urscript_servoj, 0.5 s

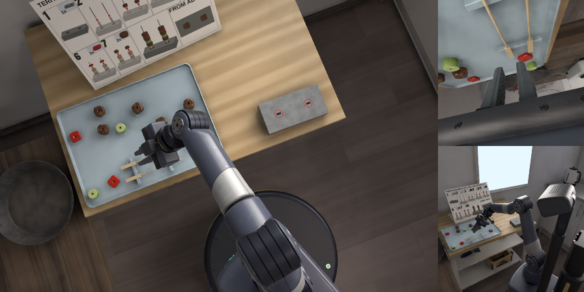R joints 10 31 80 49 68 80, 571 70 891, 23 67 -71, -95 32 0, 18. Torso joints 320. Base. Camera 360 -41 1869, 10 -7 -99, -66 -75 -1
servoj([0.1718, 0.5489, 1.4024, 0.8508, 1.1936, 1.3961])
rq_move(213)
set_torso([0.320])
set_base([0.000, 0.000, 0.0000])

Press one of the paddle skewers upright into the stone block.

servoj([0.1358, 0.6180, 1.4455, 0.8970, 1.0908, 1.3291])
set_base([0.000, 0.000, -0.0001])
